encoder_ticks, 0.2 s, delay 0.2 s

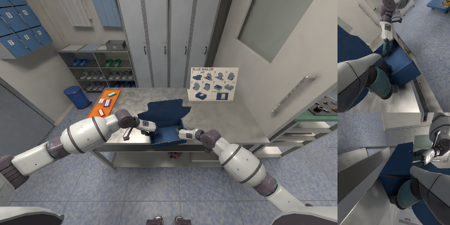R joints 16 40 -34 112 49 -31 -81, 592 -102 830, 80 7 -59, -8 100 1, 3, tips 21 49 152, 29 72 154, 6 74 154. L joints 45 52 -60 112 65 -50 -33, 546 129 846, 17 4 -98, -21 98 0, 3, tips 22 -45 152, 31 -68 153, 6 -69 153. Torso joints 553. Base. Head 0 48. Camera 126 1 1532, 67 0 -74, 0 -100 0
2231,2499,1661,3326,2611,1696,1121,3,21,49,152,29,72,154,6,74,154,2562,2637,1369,3327,2784,1481,1678,3,22,-45,152,31,-68,153,6,-69,153,553,0,0,2048,2048,2592

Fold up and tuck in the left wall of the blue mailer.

2219,2498,1655,3313,2605,1748,1085,0,26,82,136,29,51,145,7,63,149,2502,2648,1379,3379,2562,1556,1720,0,23,-56,148,30,-63,151,6,-64,151,552,0,0,2048,2049,2592
